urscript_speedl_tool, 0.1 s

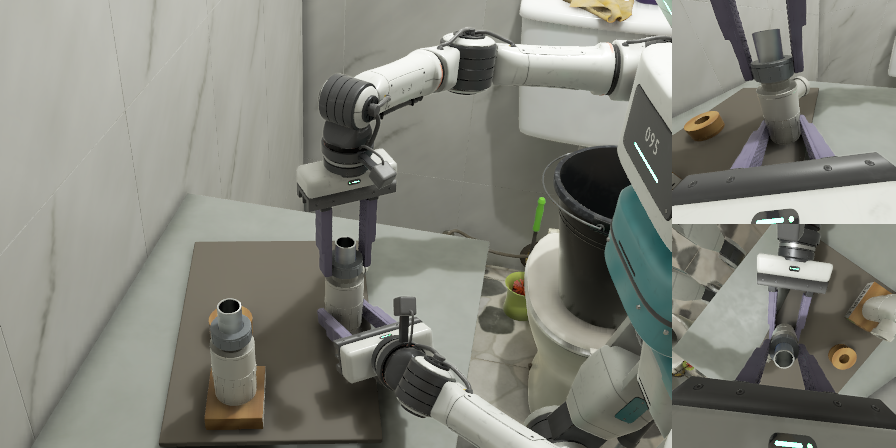R 26 724 921, 1 100 1, -92 1 -39, 50. L 26 825 922, -38 31 87, 92 0 40, 54. Base. Camera 852, 1 58 81, 100 -2 0

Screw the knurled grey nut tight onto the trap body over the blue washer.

speedl(in_tool([0.004, -0.001, 0.001, -0.04, 0.02, 2.10]), a=5) # right
rq_move(171) # right
speedl(in_tool([0.000, 0.000, 0.000, 0.00, 0.00, 0.00]), a=5) # left
rq_move(168) # left
set_base([0.000, 0.000, 0.00])
